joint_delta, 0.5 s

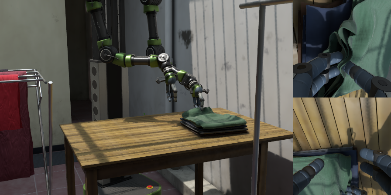R joints -40 7 83 -45 -67 -103, 514 28 963, 19 4 -98, -89 43 -15, 53, tips 0 -36 146, 12 34 147, -12 34 146. L joints 3 0 68 103 -24 70, 597 170 898, 53 -22 -82, 77 -29 57, 0, tips 0 6 147, 12 -8 147, -12 -9 147. Torso joints 837. Base. Camera 1918 -1272 1328, -77 61 -18, 62 78 -1

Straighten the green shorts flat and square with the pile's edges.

R500500500500500500501t500500500i500501499m500500500 L491487605294512729500t500480490i500515493m500515494 B500500500
